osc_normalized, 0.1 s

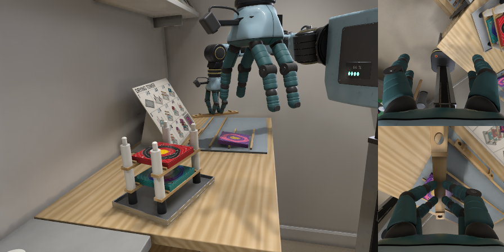R 265 -510 155, 2 -3 -100, -6 -100 2, 7, tips 18 -14 130, 19 9 129, -19 9 131, -19 -14 130. L 497 40 303, 0 0 -100, 0 -100 0, 112, tips 19 66 131, 19 -66 131, -19 -66 131, -19 66 131. Base. Camera 762 385 372, -37 -89 -26, -91 40 -6

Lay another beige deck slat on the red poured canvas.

[0.118, 0.124, 0.041, 0.001, 0.007, 0.075, 1.00, 0.000, 0.000, 0.000, 0.000, 0.000, 0.000, 0.000, 0.000, 0.000, 0.000, 0.000, 0.000, 0.000, 0.000, 0.000, 0.000, 0.000, 0.000, -1.00, 0.000, 0.000, 0.000, 0.000, 0.000, 0.000, 0.000, 0.000, 0.000, 0.000, 0.000, 0.000, 0.000, 0.000, 0.000]
